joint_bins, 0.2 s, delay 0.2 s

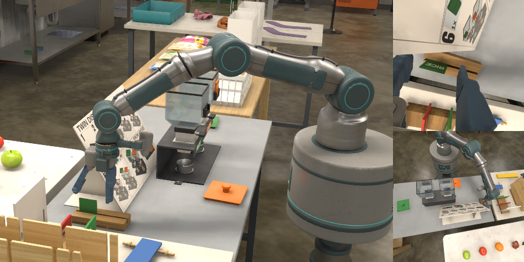R joints -38 67 55 3 57 -64, 607 457 77, -1 4 -100, -99 -17 1, 84. Torso joints 203. Base. Camera -145 1697 888, 34 -86 -38, -92 -38 4

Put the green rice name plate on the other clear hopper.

128 133 123 128 128 128 239 128 128 128 128
